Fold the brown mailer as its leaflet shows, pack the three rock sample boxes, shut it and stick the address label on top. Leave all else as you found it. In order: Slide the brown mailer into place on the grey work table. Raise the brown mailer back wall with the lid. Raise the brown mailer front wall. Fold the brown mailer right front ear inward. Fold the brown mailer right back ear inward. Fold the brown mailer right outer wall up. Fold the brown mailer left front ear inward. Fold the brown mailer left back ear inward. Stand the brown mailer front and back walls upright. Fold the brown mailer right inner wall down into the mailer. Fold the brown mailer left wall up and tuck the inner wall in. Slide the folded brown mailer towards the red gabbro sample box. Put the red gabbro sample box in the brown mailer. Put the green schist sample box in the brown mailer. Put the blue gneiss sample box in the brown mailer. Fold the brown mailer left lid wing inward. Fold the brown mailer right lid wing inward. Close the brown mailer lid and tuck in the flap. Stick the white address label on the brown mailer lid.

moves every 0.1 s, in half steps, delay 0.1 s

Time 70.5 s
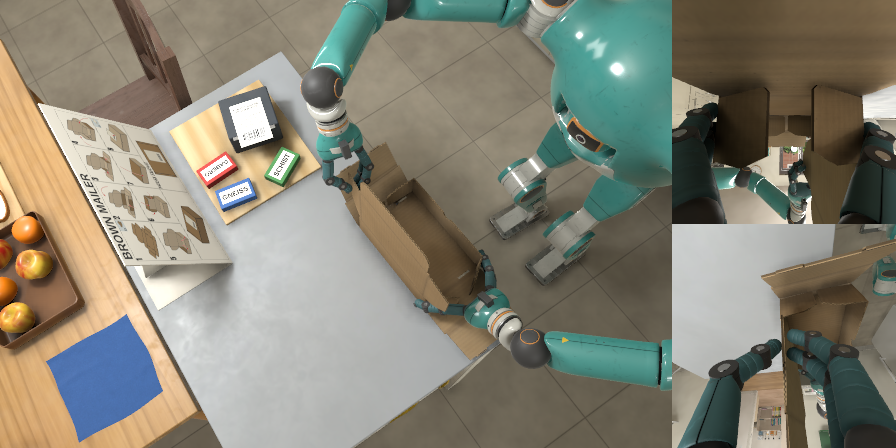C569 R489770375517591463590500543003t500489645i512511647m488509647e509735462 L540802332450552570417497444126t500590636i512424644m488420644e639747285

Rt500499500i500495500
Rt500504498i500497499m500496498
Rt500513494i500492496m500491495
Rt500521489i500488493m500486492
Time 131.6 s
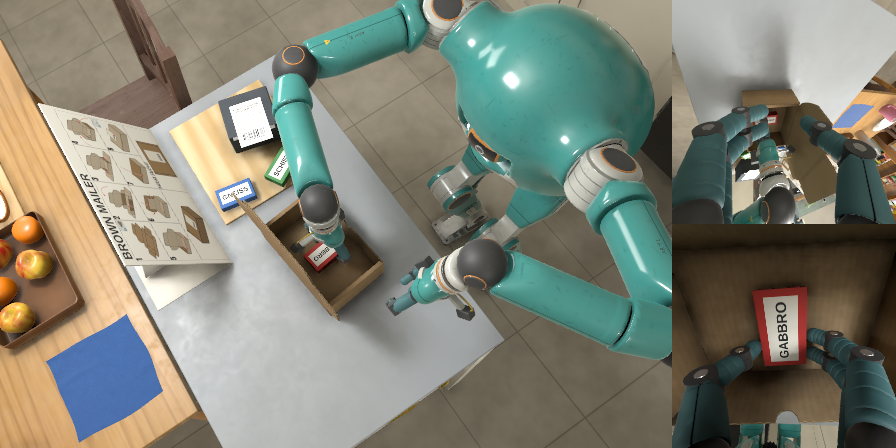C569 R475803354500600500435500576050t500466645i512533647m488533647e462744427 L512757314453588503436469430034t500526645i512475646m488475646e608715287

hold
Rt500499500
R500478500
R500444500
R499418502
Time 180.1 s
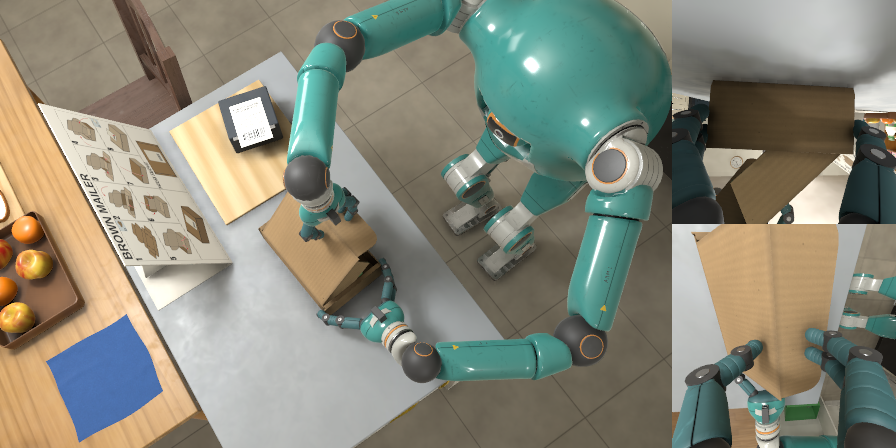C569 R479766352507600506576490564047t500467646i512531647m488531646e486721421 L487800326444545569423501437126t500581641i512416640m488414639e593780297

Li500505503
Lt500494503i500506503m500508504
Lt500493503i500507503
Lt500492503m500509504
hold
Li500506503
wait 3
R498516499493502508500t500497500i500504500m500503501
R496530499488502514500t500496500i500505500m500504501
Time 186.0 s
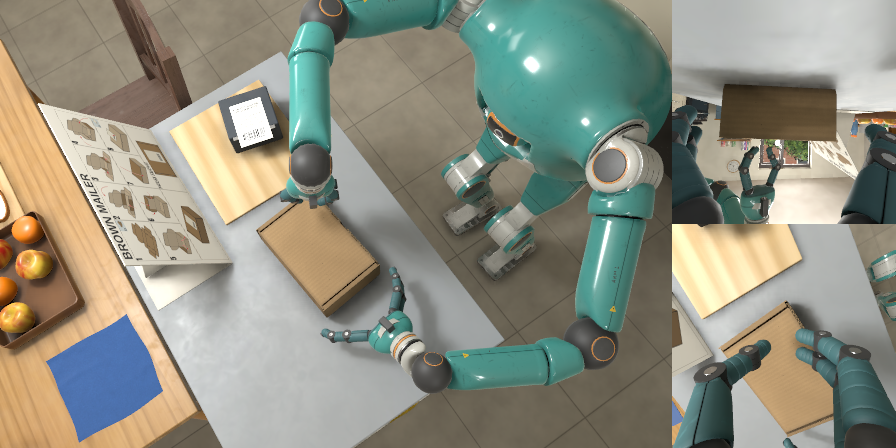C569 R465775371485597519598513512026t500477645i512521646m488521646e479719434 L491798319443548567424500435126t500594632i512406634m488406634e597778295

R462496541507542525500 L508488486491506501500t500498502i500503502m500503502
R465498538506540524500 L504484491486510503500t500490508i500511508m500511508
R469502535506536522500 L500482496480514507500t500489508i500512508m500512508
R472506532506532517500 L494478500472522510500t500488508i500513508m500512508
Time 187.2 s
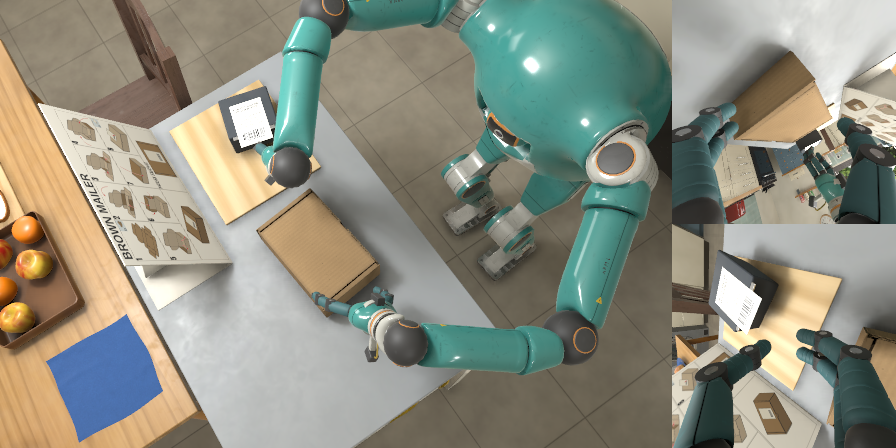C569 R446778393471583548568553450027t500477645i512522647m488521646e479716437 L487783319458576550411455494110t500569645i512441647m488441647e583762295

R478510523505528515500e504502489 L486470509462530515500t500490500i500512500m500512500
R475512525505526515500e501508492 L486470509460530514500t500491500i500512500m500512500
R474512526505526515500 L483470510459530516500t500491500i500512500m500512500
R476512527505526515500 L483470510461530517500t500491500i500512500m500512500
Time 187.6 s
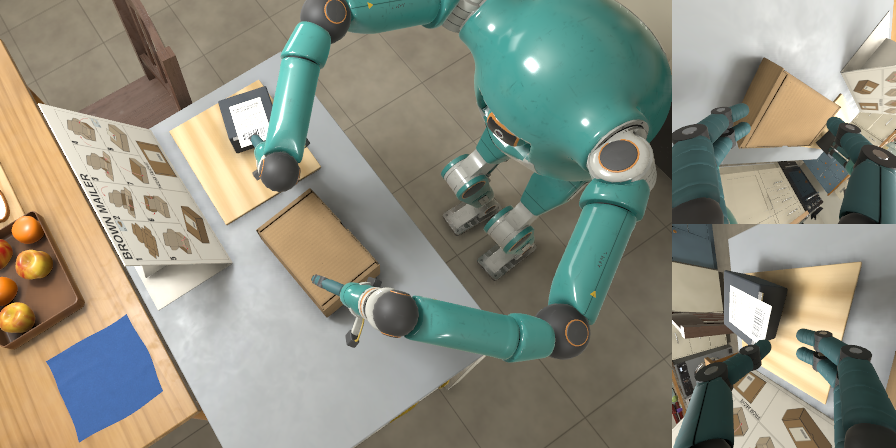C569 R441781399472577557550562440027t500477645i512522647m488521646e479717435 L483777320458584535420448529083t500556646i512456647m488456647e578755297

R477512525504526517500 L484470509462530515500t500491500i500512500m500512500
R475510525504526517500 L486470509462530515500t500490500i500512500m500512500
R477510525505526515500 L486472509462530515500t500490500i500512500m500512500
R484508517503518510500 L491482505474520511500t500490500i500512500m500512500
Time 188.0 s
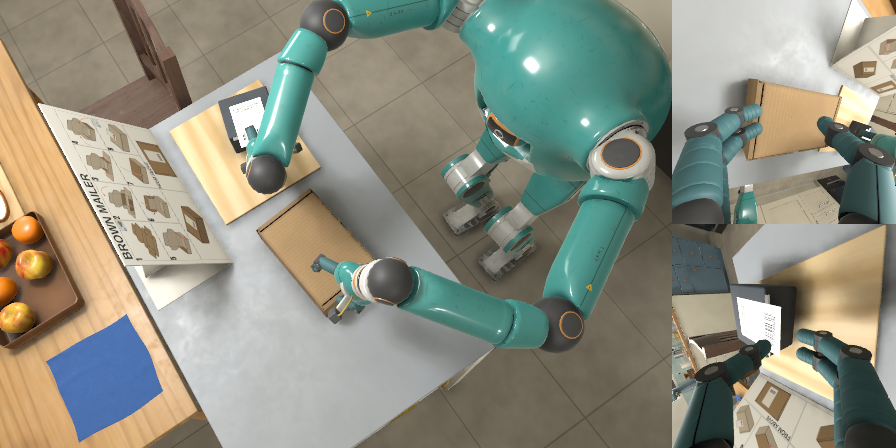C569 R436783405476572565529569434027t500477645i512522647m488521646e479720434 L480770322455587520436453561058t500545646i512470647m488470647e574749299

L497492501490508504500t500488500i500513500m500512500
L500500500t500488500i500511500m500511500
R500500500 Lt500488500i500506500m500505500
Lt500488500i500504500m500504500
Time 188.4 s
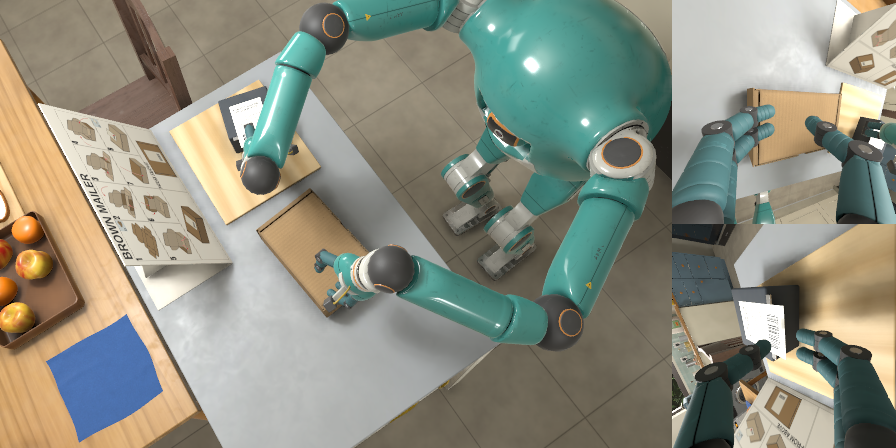C569 R435783406477571567523570433027t500477645i512522647m488521646e478722433 L479768322453587515442456569030t500531646i512483647m488483647e573747299

Lt500488500
Lt500499499i500503499m500503499
Lt500496498i500504498m500505498
Lt500495500i500500499m500501500
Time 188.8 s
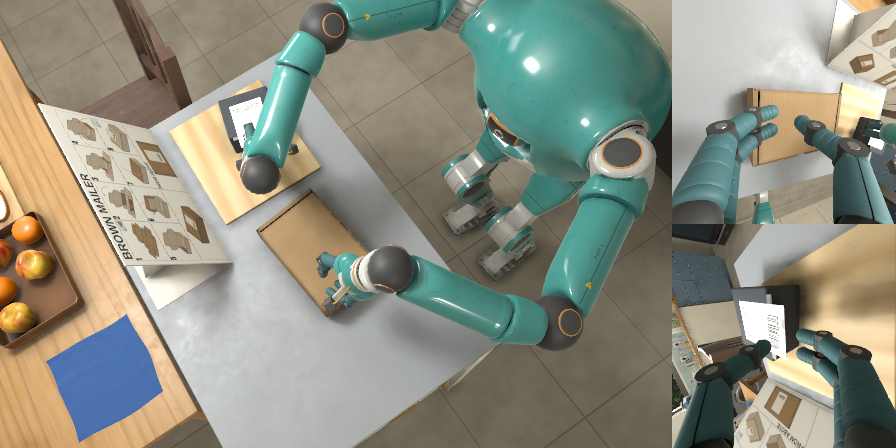C569 R434783407477571567523570433027t500477645i512522647m488521646e478722433 L479768322453587516442456569018t500521645i512487647m488486646e573747299

Lt500495500i500502500m500502500
Lt500493498i500504499m500504499
Lt500500501i500498501m500498501
R498504506 Lt500500501i500497501m500497501
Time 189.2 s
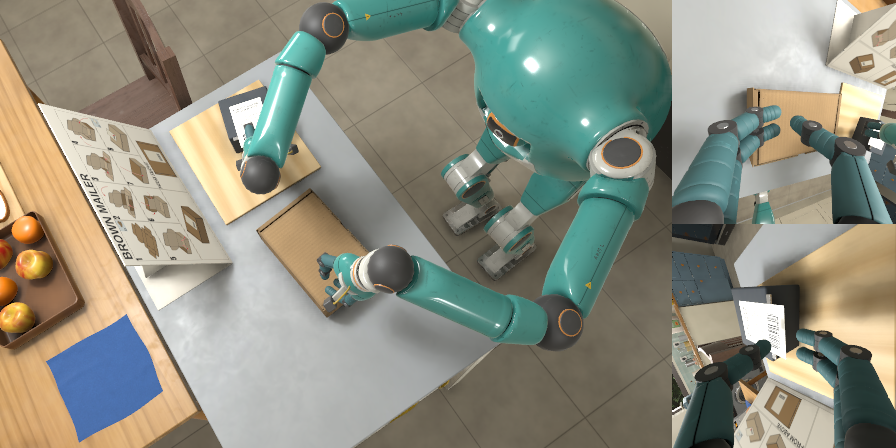C569 R434783407477571567523570433027t500477645i512522647m488521646e478722433 L479769322453587516442456569008t500514644i512490646m488489646e573748299

R495514517
R491520529 L499500502
R489516532
R491510527
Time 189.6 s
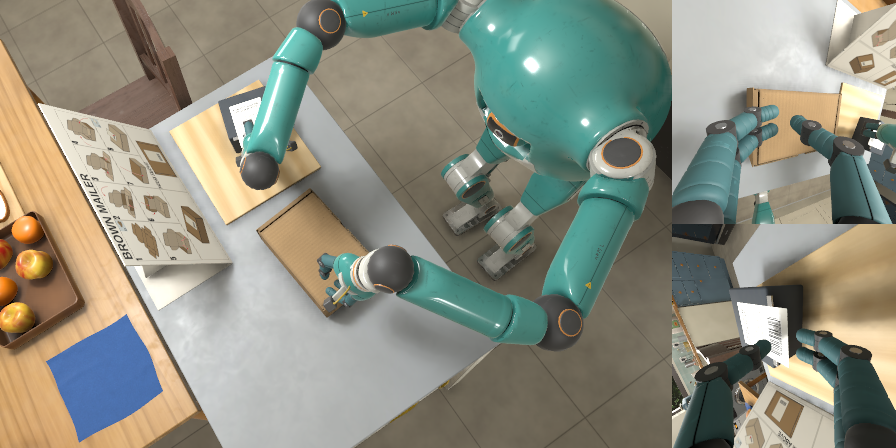C569 R433786411477571567523570433027t500477645i512522647m488521646e477722436 L479769323453587516442456569012t500516645i512486647m488486647e573748299

R496504516
hold
hold
Rt500505500i500495500m500496500
hold
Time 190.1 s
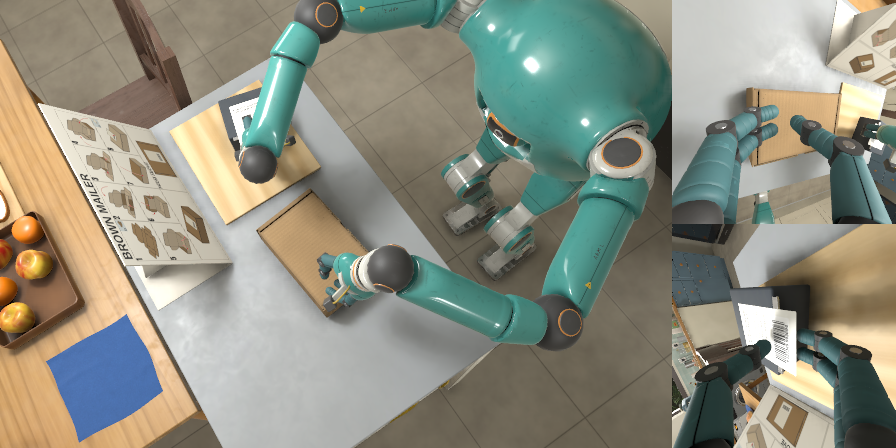C569 R432787414477571567523570433027t500477645i512522647m488521646e476722439 L479769323453587516442456569012t500516645i512486647m488486647e573748299

Rt500505500i500495500m500496500
Rt500505500i500495500m500496500
Rt500505500i500495500m500496500
Rt500505500i500495500m500496500
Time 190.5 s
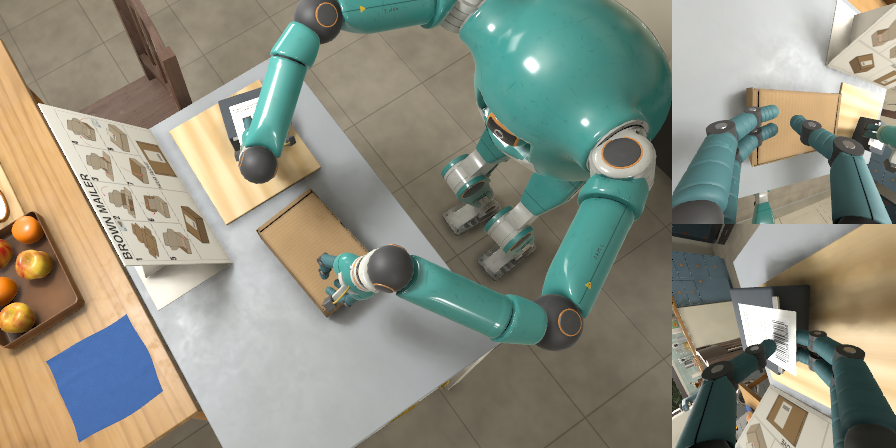C569 R432787414477571567523570433015t500484645i512515647m488516646e476722439 L479769323453587516442456569012t500516645i512486647m488486647e573747299

Rt500505500i500495500m500496500
Rt500505500i500495500m500496500
Rt500505500i500495500m500496500
Rt500505500i500495500m500496500
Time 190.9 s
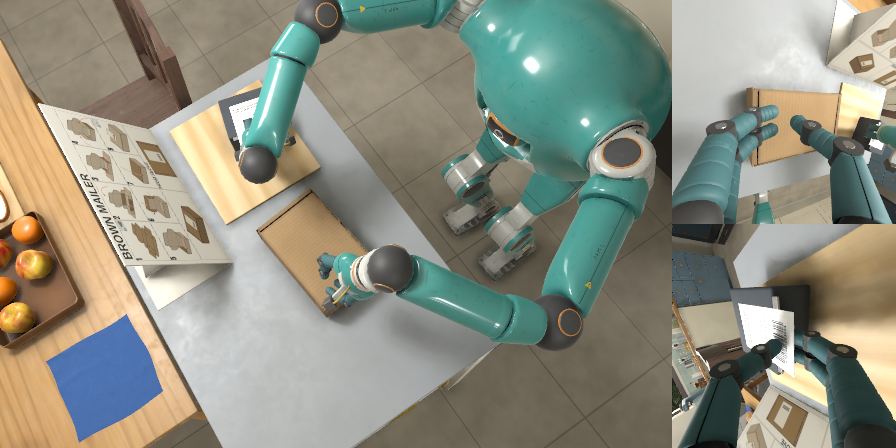C569 R432787414477571567523570433004t500490645i512510647m488512646e476722439 L479769323453587516442456569012t500516645i512486647m488486647e573747299

Rt500499500i500494500m500496501
Rm500495500
Rt500505498i500496498m500498499
Rt500511496i500495497m500496497
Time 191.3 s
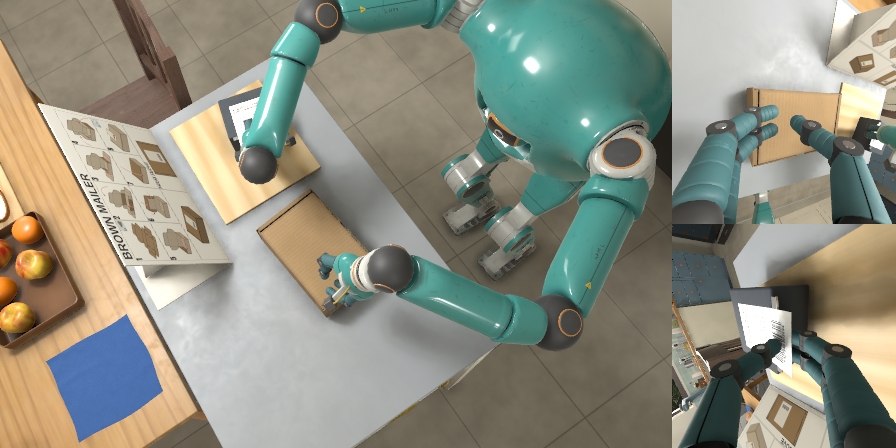C569 R432787413477571567523570433002t500488646i512507648m488508647e476722439 L479769322453587516442456569012t500516645i512486647m488486647e573747299

Rt500515494i500494497m500495497
Ri500493497m500494497
R501494498t500511495i500492496
R501478496
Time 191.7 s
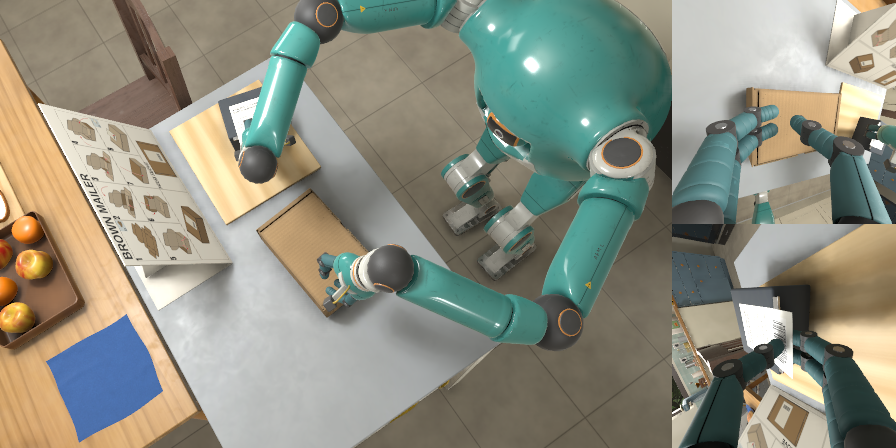C569 R432787414477571567523571433000t500492645i512507647m488508646e476722439 L479768323453587516442456569012t500516645i512486647m488486647e573747299

R503464493
R503452486i500493497
R503446486
R504444489
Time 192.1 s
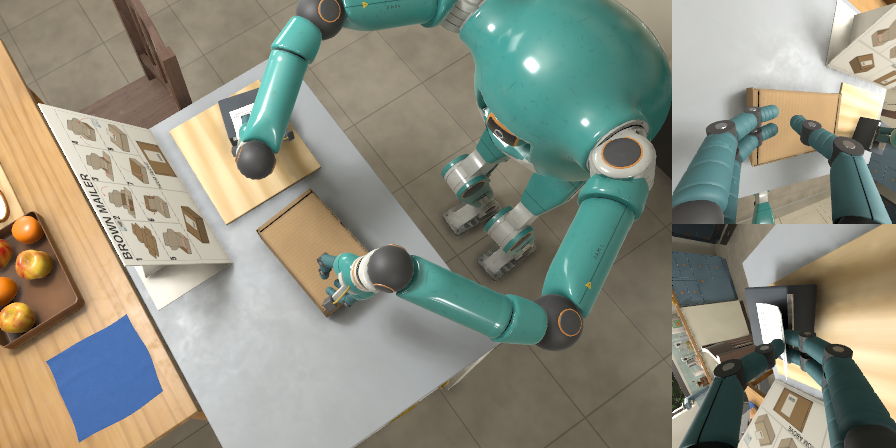C569 R433778412477571567523570433000t500493645i512506646m488507646e477719439 L479769322453587516442456569012t500516645i512486647m488486647e573748299

R504442489
R505438487
R505446487
R503472493
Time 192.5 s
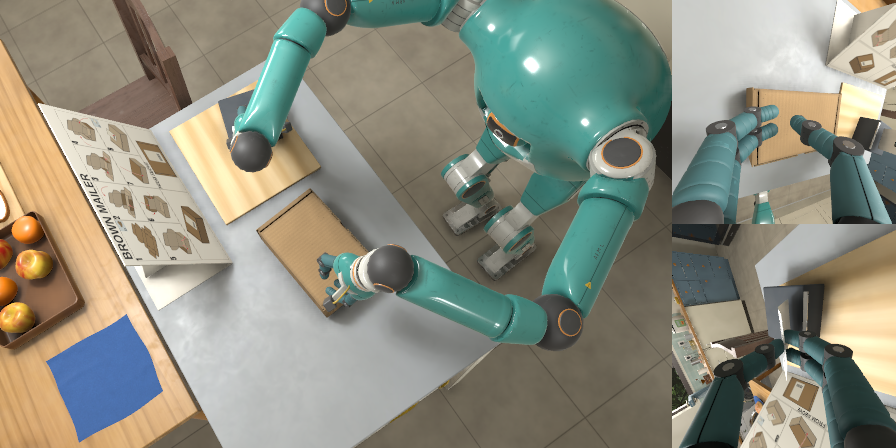C569 R434765409477571566523570433000t500493645i512506646m488507646e480714437 L479769323453587516442456569012t500516645i512486647m488486647e573747299

hold
hold
R514494482502478501500
R528488462502458501500
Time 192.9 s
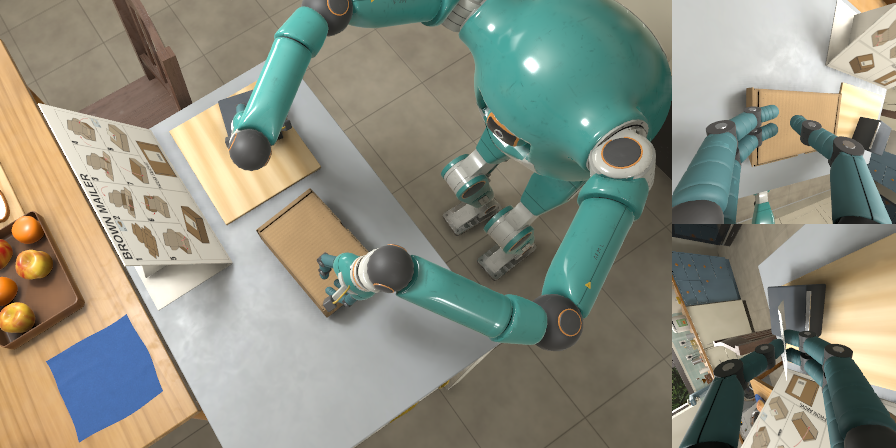C569 R434763409476571566524571433000t500493645i512506646m488507646e481713436 L479769323453587516442456569012t500516645i512486647m488486647e573748299

R534486453500452500500e519460512
R534488453498452499500
R534486453498450499500
R531486454500450500500
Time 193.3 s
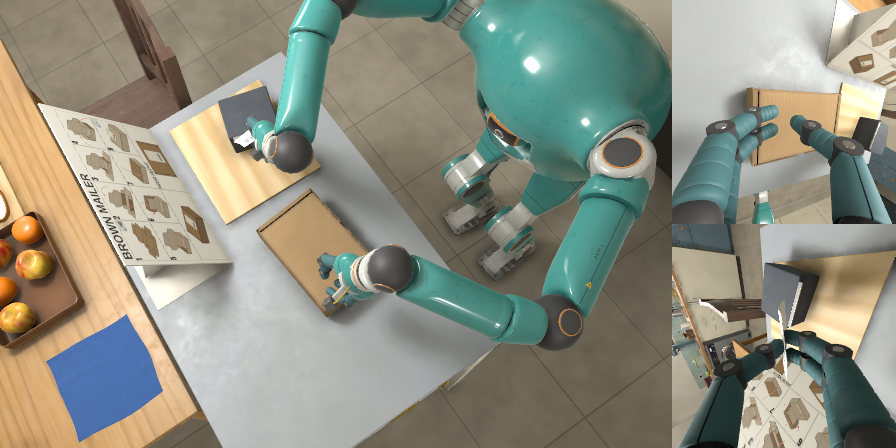C569 R441760398453571553547571447000t500493645i512506646m488507646e484705438 L479768323453587516442456569012t500516645i512486647m488486647e573747299

R530486456500452500500
R530488456500452500500
R530488456500452500500
R531490454498450499500
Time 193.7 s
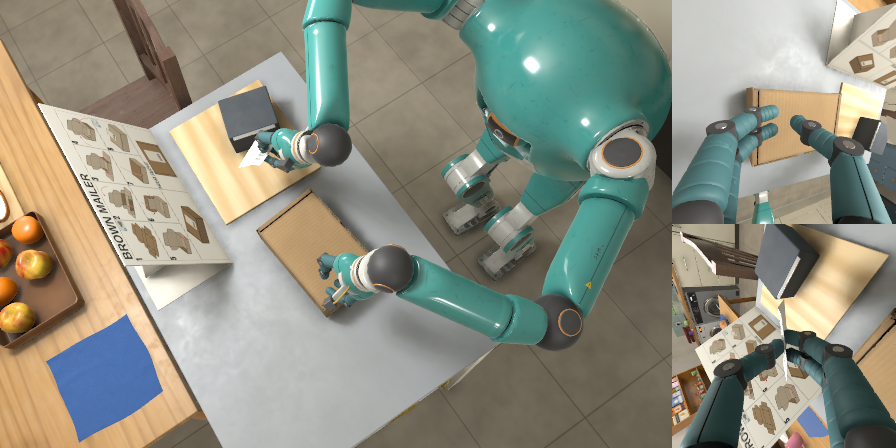C569 R447757387437570533563571468000t500493645i512506646m488507646e486700441 L479769323453587516442456569012t500516645i512486647m488486647e573747299

R531494454498450499500
R530498456500452500500
R530504456500452500500e487510516
R529506455500452500500e475526520
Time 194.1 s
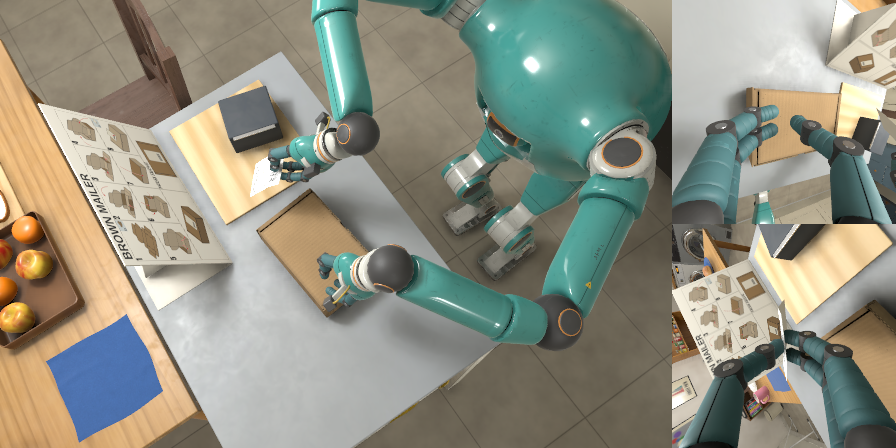C569 R454756377429570507570571493000t500493645i512506646m488507646e486698445 L479769323453587516442456569012t500516645i512486647m488486647e573747299

R526506457500452500500e475528520 L500500500
R528506457500450500500
R529506455498450499500
R529506455498452499500
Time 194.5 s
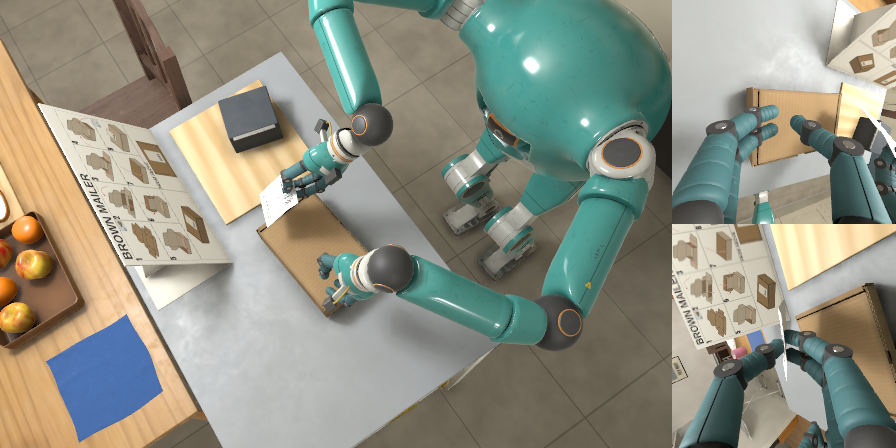C569 R461758366432571481568571520000t500493645i512506646m488507646e482703448 L479769323453587516442456569012t500516645i512486647m488486647e573748299

R525512458500454500500 L492498503
R522518461500458500500 L484498507
R518528471500468500500 L477496510
R514538480500476500500e491514501 L474494511
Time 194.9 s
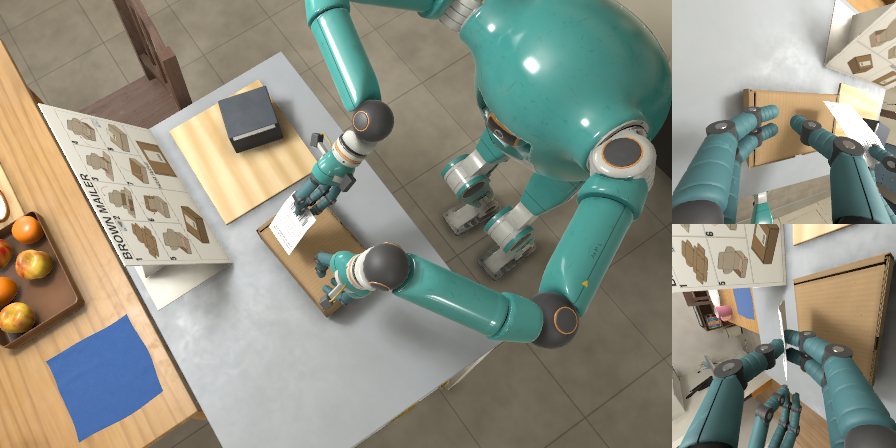C569 R466761357442571460558571540000t500493645i512506646m488507646e479706451 L477768324453587516442456569012t500516645i512486647m488486647e571747300

R509546488498484499500 L475494514
R506550496 L476498512
R504548501500498500500 L479506515
R504540501 L481510520
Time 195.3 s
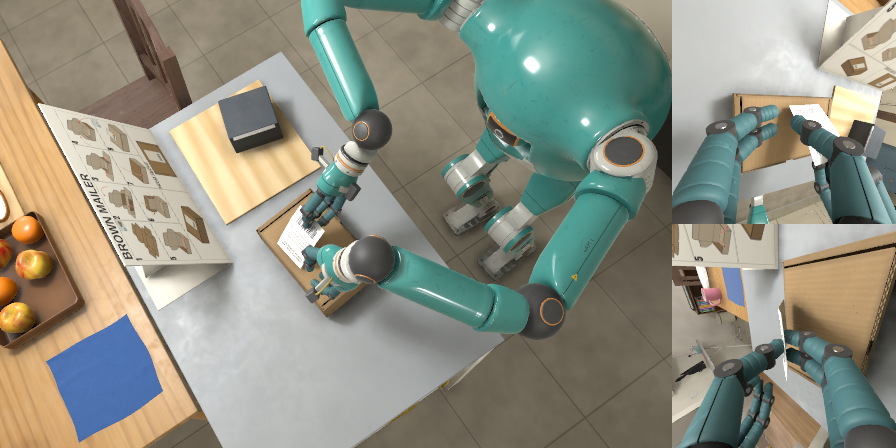C569 R468771355446571454554571546000t500493645i512506646m488507646e477710451 L471767326453587516442456569012t500516645i512486647m488486647e566746303

R505530504 L479514526
R505522504 L473518530
R504518506 L471522534
R506518507 L471522534
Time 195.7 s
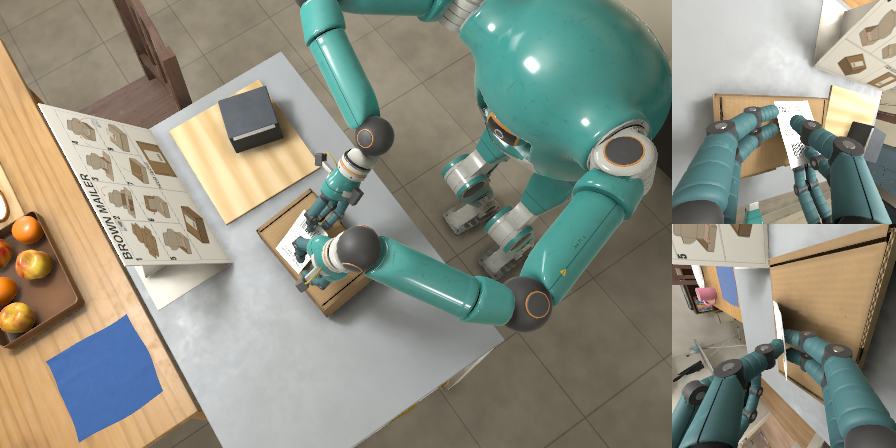C569 R469777355446570454554571546000t500493645i512506646m488507646e476714449 L466771332453587516442456569012t500516645i512486647m488486647e561747307

R507518505e499504497 L472522532
R505518504t500510495i500495498e500504496 L474524533
R507518505e499504497 L476524529
R507520505e496508499 L477524525
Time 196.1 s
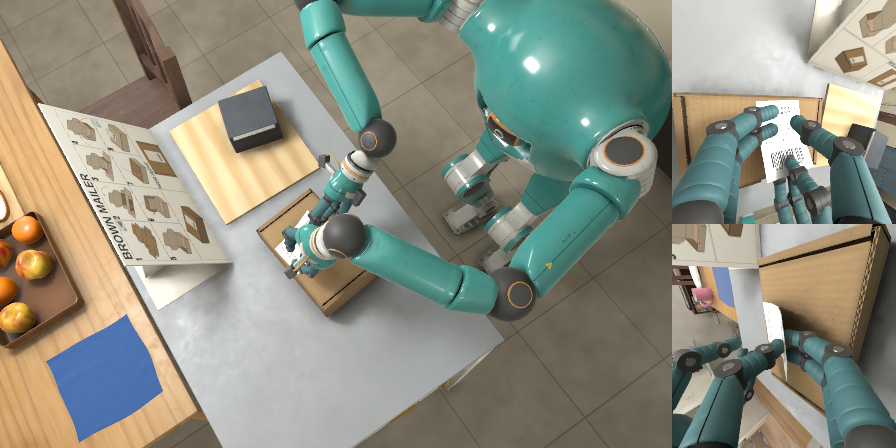C569 R471781357446571454554571546000t500493645i512506646m488507646e475715449 L460776339453587516442456569012t500516645i512486647m488486647e556749312

R507522505e496508499 L480524524
R507522505 L482524523
L488514513
R501504503 L496504505
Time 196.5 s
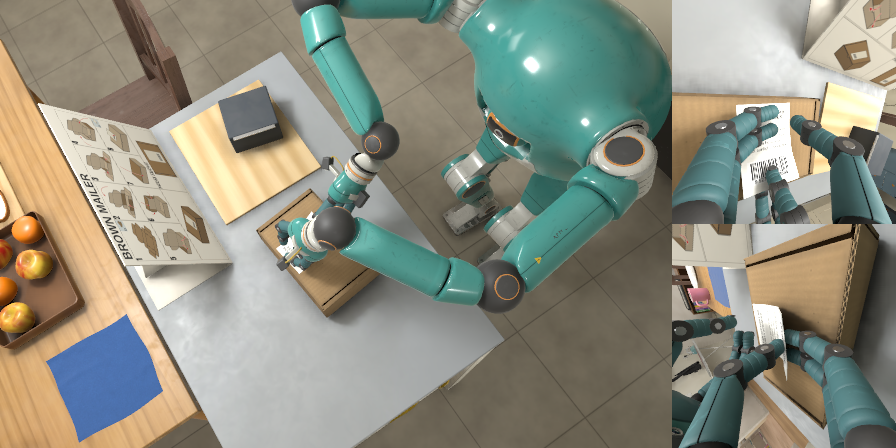C569 R472786358446571454554571546000t500493645i512506646m488507646e475717448 L456781345453587516442456569012t500516645i512486647m488486647e552751316

hold
hold
L501514498
L501526498
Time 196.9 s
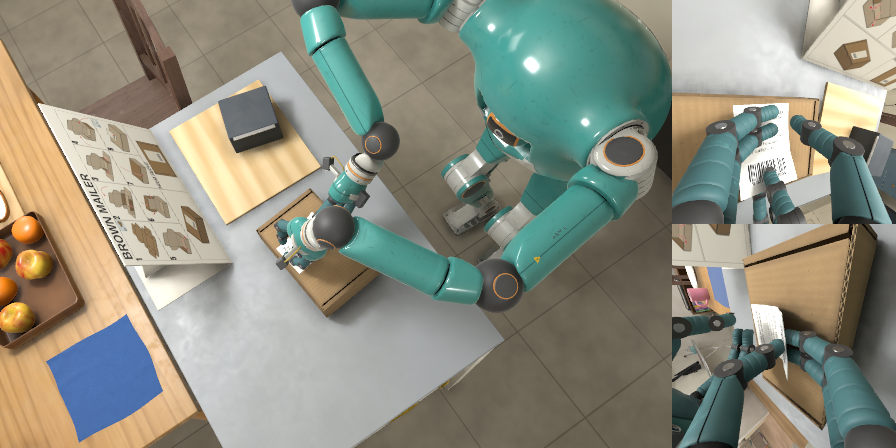C569 R472786358446571454554571546000t500493645i512506646m488507646e475717448 L455782345453587516442456569012t500516645i512486647m488486647e552751316

L500530500
L500526500
L500522500
L500522500
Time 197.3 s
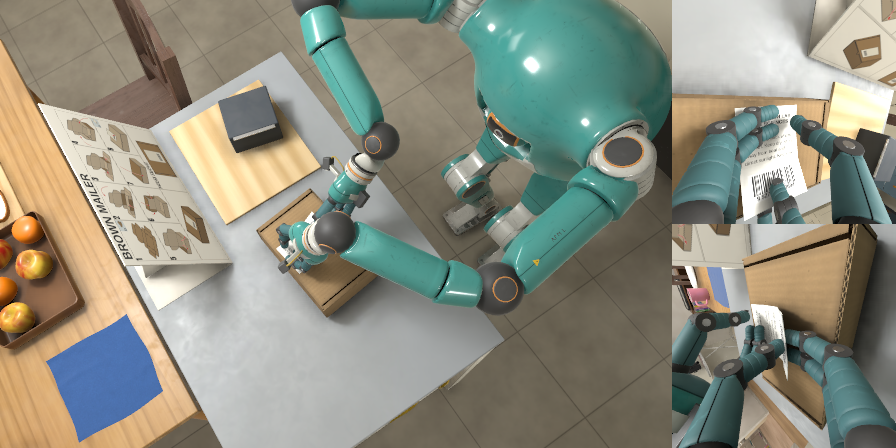C569 R472786358446571454554571546000t500493645i512506646m488507646e475717448 L456787344453587516442456569011t500516645i512486647m488488646e552754316

R500500500
Lm500494503
Lm500492503
Lm500491504
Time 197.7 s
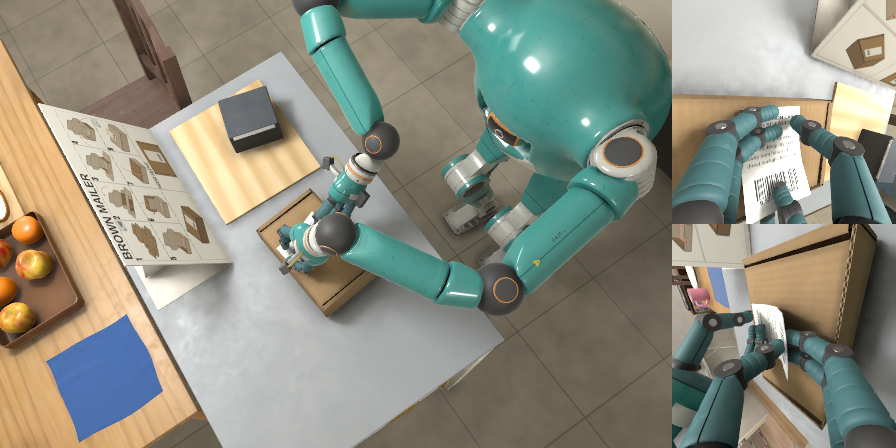C569 R472786358446571454554571546000t500493645i512506646m488507646e475717448 L456788344453587516442456569010t500516645i512486647m488491644e553755315

Rt500508496i500495498m500496498 Lm500490504
Rt500503499i500498500m500499500 Lm500489505
Rt500499500i500501500m500501500 Lm500488505
Rt500498500i500502500m500502500 Lm500487505
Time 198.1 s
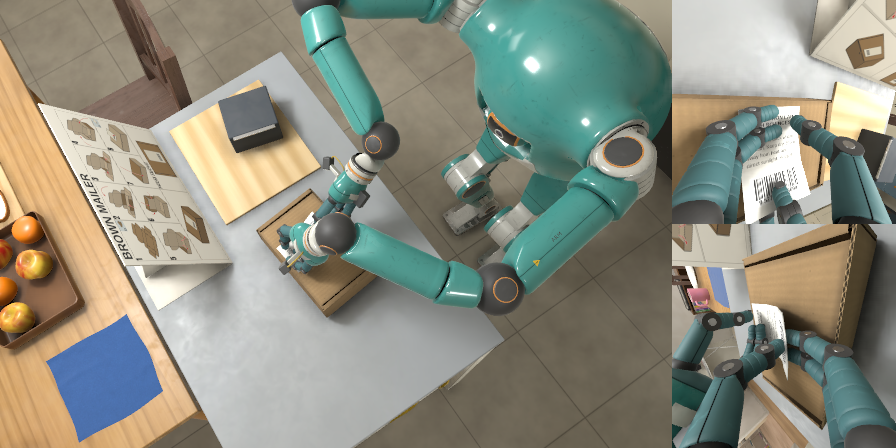C569 R472786358446571454554571546000t500493645i512507647m488508646e475717448 L456788344453587516442456569010t500516645i512486647m488491645e553755315

Rt500497500i500504500m500503500 L499514502m500486505
Rt500496500i500505500m500504500 Lm500486505
Rt500493500i500509500m500507500 Lm500485505
Rt500493500i500509500 Lm500484505
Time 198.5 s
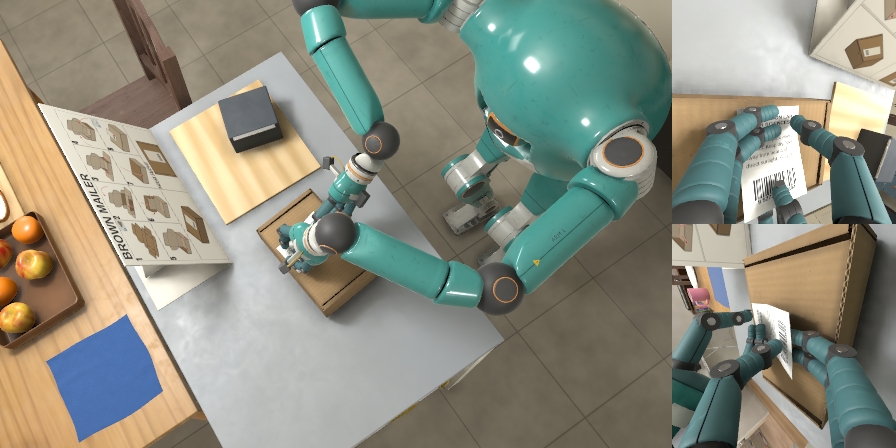C569 R472786358446571454554571546005t500489645i512510647m488512646e475717448 L456788345453587516442456569010t500516645i512486647m488490645e552755315

Ri500508499m500504500 Lm500483505
Ri500506499m500502500 Lm500482505
Ri500505500m500501501 Lm500482506
R498494499 Lm500481506
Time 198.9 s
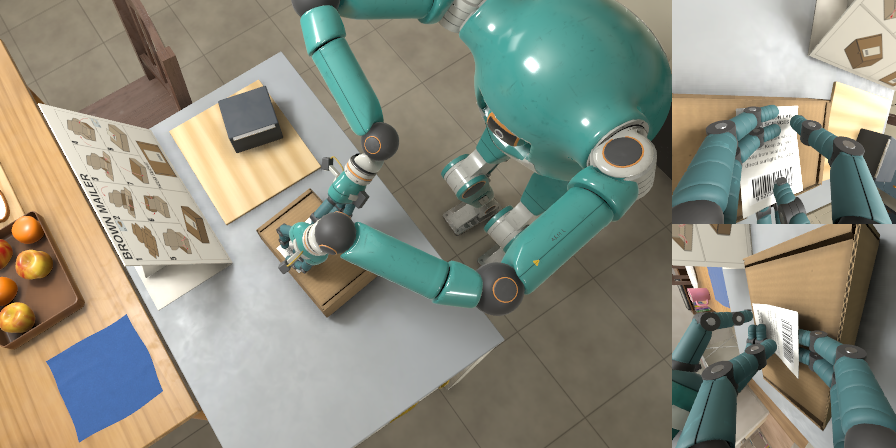C569 R472786358446570454554571546017t500483645i512517646m488517646e475717448 L455788345453587516442456569011t500516645i512486647m488489645e552755316

R495490496m500501500
R498492499i500502500 Lm500481505
R505498504i500500501m500499499 Lm500480505
R510502508
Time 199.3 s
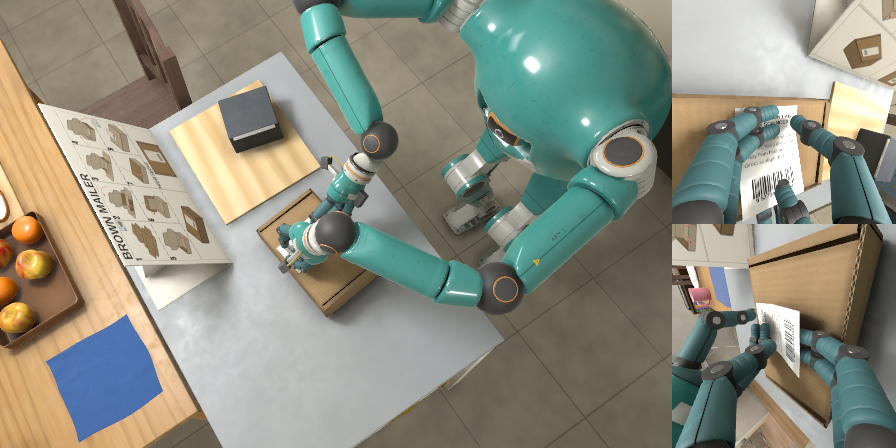C569 R471784357446570454554571546019t500483645i512519646m488519647e475717448 L455788345453587516442456569011t500516645i512486647m488488646e552755316

R512500509i500499500
R511500511i500498499m500498500 Lm500479506
R509502510m500498500
R508502507i500498500 Lm500478506
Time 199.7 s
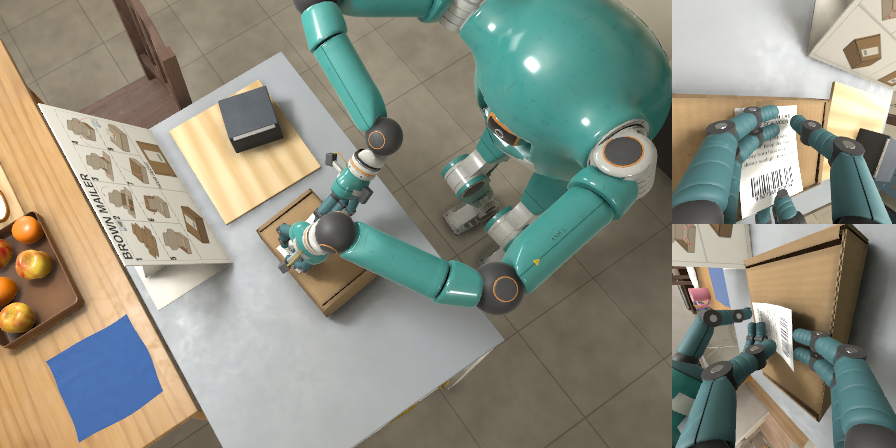C569 R474784360446570454554571546017t500483645i512518647m488517646e475716449 L455787345452586516442456568011t500516645i512486647m488488646e552755316

R507502505
R505500504 Lm500478505
Lm500477505
hold
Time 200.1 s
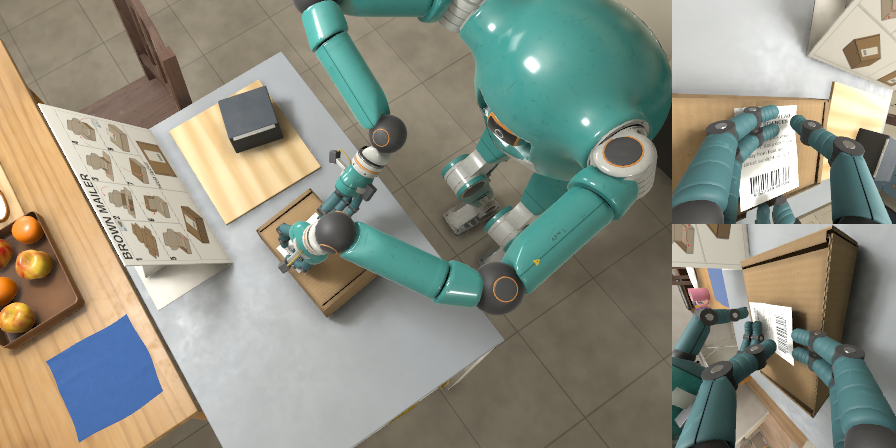C569 R476784361446571454554571546016t500483645i512516647m488516646e475716450 L455787345452586516442456568012t500516645i512486647m488488646e552755316

hold
R516502519504500495500 Lm500476505
R531504540507500492500e503482519
R533506546507500492500
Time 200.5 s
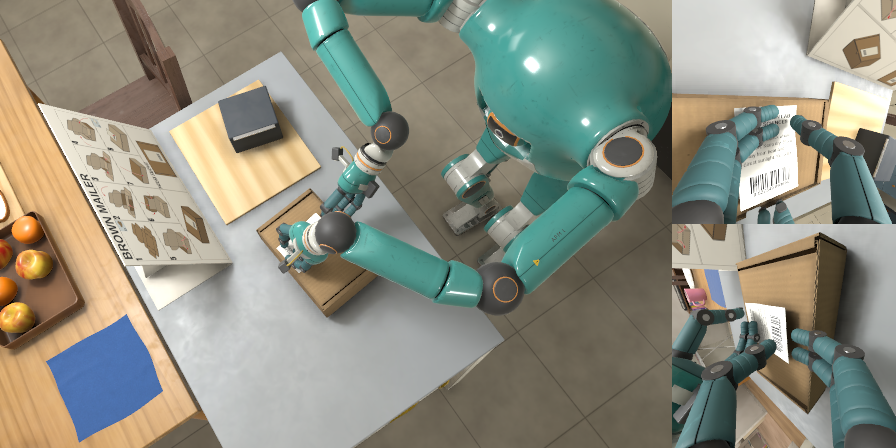C569 R478785364448573455555569547016t500483645i512516647m488516646e474716450 L455787345452586516442455568012t500516645i512486647m488487646e552755316

R531514540508500490500 Lm500476505
R523528529509500488500 Lm500476505
R512538518508500490500 Lm500475505
R502546505508500490500 L501518496
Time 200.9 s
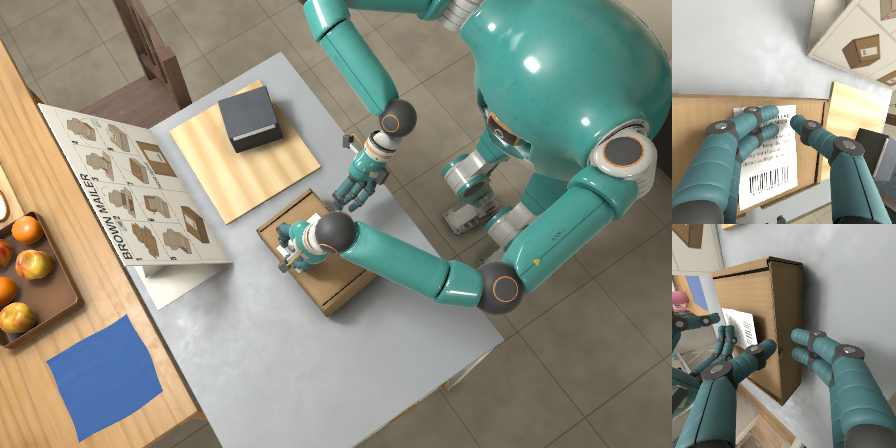C569 R484789372453579460560562551016t500483645i512516647m488516646e474715454 L455787345452586516442455568012t500516645i512486647m488487646e552755316

R495550496508500490500e495520485 L501516496
R487544488507500492500 L500512494
R484534487504500495500 L500508494m500475505
R488518491
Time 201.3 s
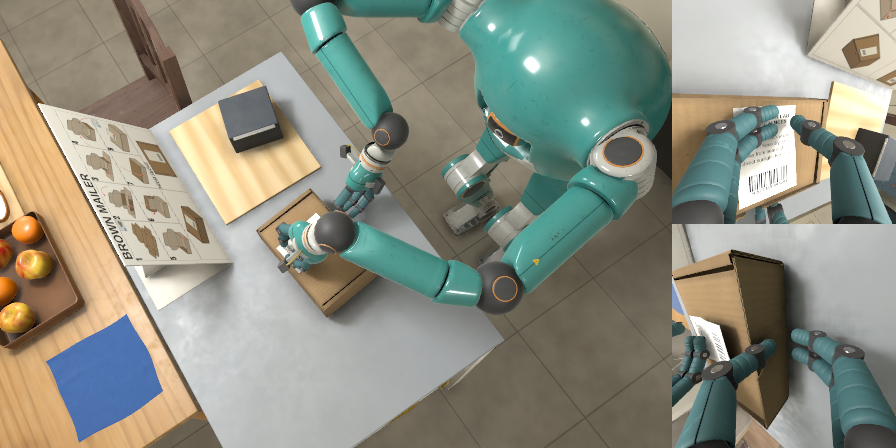C569 R483799371458583464564555554015t500484645i512516647m488516646e473719451 L455787345453586516442455568013t500516645i512486647m488485647e552755316

R493506495t500498501
Rt500497502 Lm500479504
Rt500496502 Lm500480504
R495504496503500499500t500495502 Lm500481504
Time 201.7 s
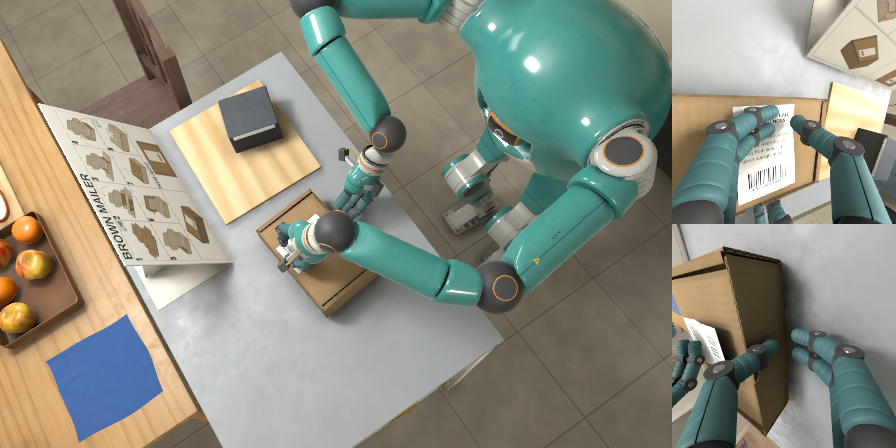C569 R483800371458583464563555554013t500486645i512516647m488516646e473720451 L455786345452586516442455568014t500516645i512486647m488483647e552754316

L510514502m500482504
R495502496t500494502 L520514510
Rt500493502 L524516516m500484504
L523516518
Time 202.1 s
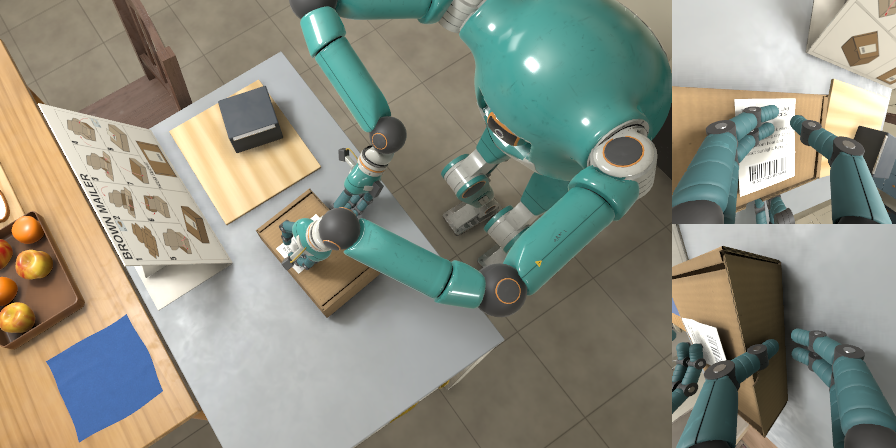C569 R483800371458584465564555554013t500486645i512516647m488516646e473720451 L457786346452586515442456569015t500516645i512486647m488482648e553754315

Rt500493502 L524516520m500486503
Rt500492502 L526516521m500487503
L524514520m500488503
Rt500492502 L522514520m500489503
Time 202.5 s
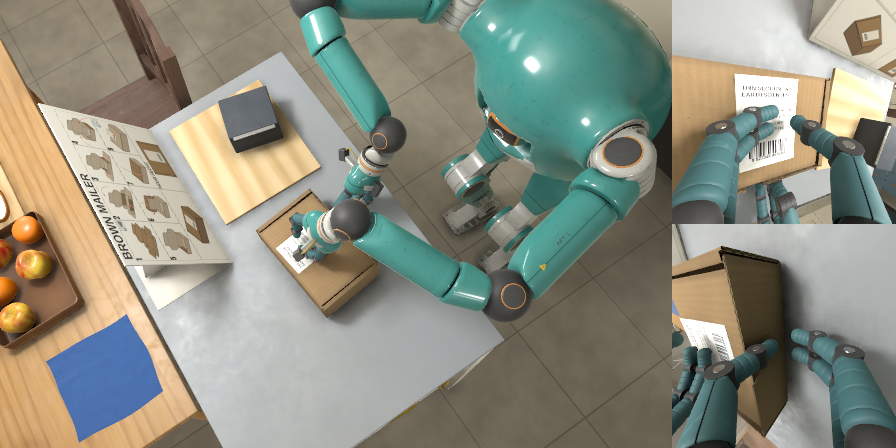C569 R483800371458584465564555554014t500485645i512516647m488516646e473720451 L462786350452586515442456569015t500516645i512486647m488482648e555755312

Rt500491502 L523514518m500490503
L525514519
L525514519m500491502
L524512520m500492502
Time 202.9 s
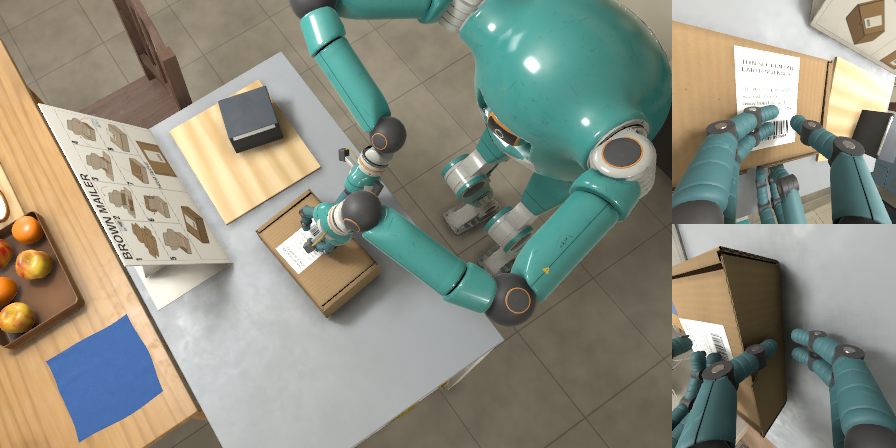C569 R483800371458584465564554554015t500484645i512516647m488516646e473721451 L467787354452586515442456569014t500516645i512486647m488482648e557756311

Rt500491502 L524512520m500492502
L521512517m500493502
L513512510
L505510504m500493502
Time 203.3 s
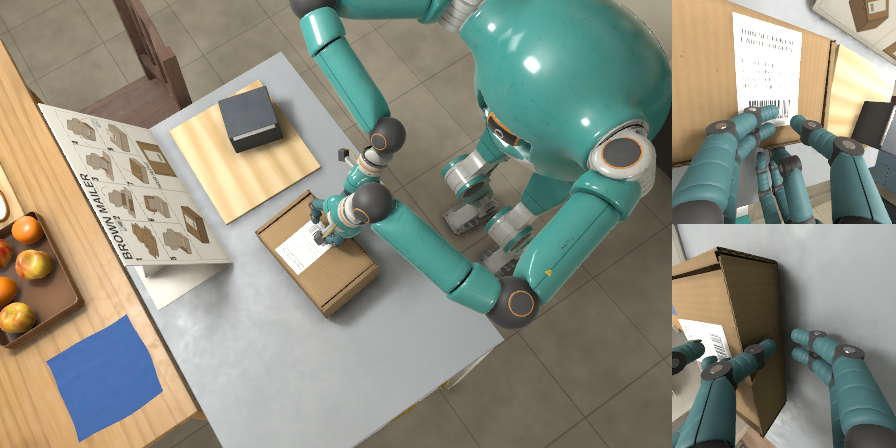C569 R483800371459584465564554555017t500482645i512516647m488516646e473721451 L472787358452587515442456569014t500516645i512486647m488483648e559757310

Rt500493502 Lm500494502
hold
R494496498498500499500 L502506501501500498500
R489480511494498487500 L507488494501498498500m500495502
R483462526492498477500t500488502i500505500m500505500 L514468486503494499500t500504500i500495500m500490501
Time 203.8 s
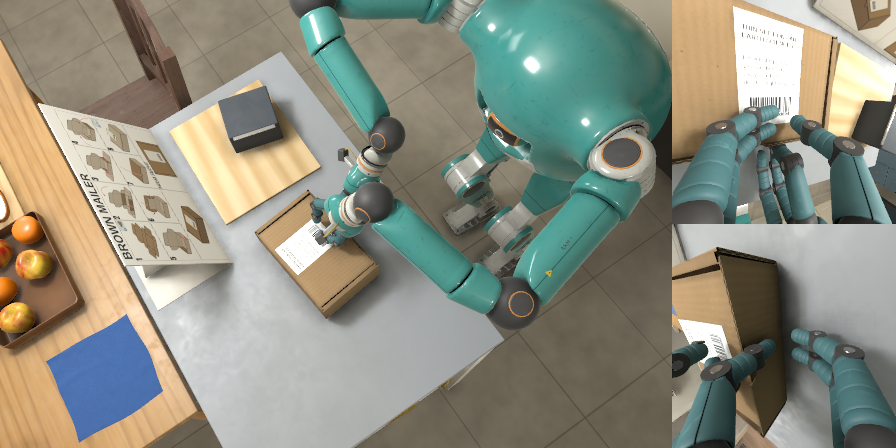C569 R482800371460584464564554555018t500481646i512516647m488516646e473721451 L472787358453587516442456568014t500516645i512486647m488483648e559757309

R478456534493498475500t500481500i500513500m500513500 L522458478507488499500t500512500i500487500m500487499
R474460533494498478500t500477499i500516500m500516500 L529462471510480497500t500518500i500482500m500487498
R467464530495498485500t500481498e505488573 L535472462512470496500m500491498
R460468529496498490500t500495499 L539480455515464495500m500496499
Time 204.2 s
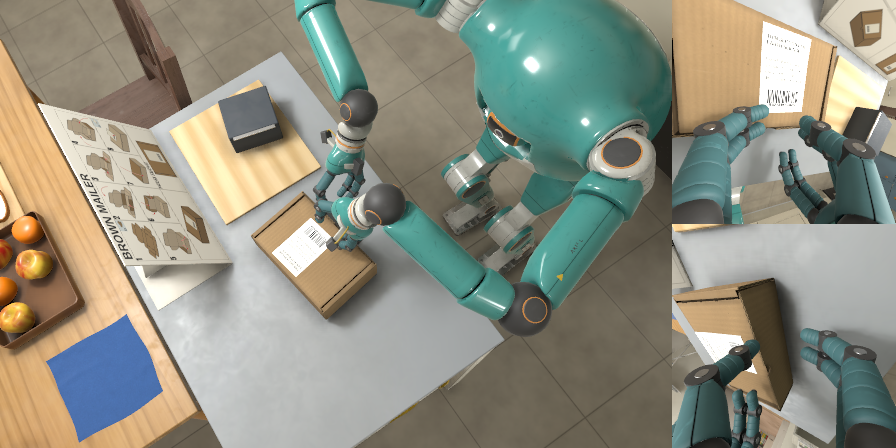C569 R477791378475588459572545553051t500460646i512529647m488529646e471719469 L477779353452587514433453558041t500529646i512473647m488469647e563754306

R458470529497500492500t500507499 L545484453517460496500
R457472528499500493500t500510500 L546486454519458497500
R457472528500500494500 L547488452519458495500
R455472527500500496500 L547488452519458495500
